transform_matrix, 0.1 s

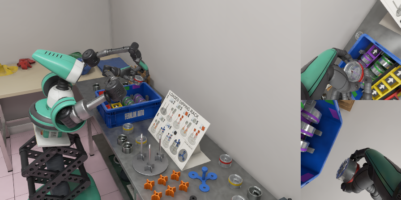R 587 5 265, 71 -60 -35, 64 77 -1, 65, tips 15 6 124, 24 86 125, 6 86 126, -10 40 66, -21 39 59. L 592 -2 279, -27 24 -93, -94 14 31, 60, tips 15 -9 125, 24 -83 125, 6 -84 125, -10 -43 56, -22 -42 51. Base. Camera -84 -1572 1059, 38 79 -49, 90 -43 1
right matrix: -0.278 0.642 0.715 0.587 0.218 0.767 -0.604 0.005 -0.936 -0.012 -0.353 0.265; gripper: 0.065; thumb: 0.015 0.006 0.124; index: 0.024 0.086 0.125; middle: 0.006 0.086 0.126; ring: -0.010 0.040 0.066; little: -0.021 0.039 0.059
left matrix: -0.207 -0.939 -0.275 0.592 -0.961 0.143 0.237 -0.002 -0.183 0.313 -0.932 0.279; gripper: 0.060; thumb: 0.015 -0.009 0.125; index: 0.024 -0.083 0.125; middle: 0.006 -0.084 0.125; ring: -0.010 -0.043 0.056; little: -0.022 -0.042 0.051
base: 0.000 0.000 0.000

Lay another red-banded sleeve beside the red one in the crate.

right matrix: -0.277 0.642 0.715 0.587 0.218 0.767 -0.604 0.006 -0.936 -0.011 -0.353 0.265; gripper: 0.061; thumb: 0.015 0.005 0.124; index: 0.024 0.081 0.125; middle: 0.006 0.081 0.126; ring: -0.010 0.040 0.065; little: -0.022 0.039 0.059
left matrix: -0.207 -0.939 -0.275 0.591 -0.961 0.143 0.237 -0.003 -0.183 0.314 -0.932 0.280; gripper: 0.045; thumb: 0.016 -0.029 0.122; index: 0.023 -0.072 0.124; middle: 0.006 -0.074 0.123; little: -0.021 -0.041 0.052
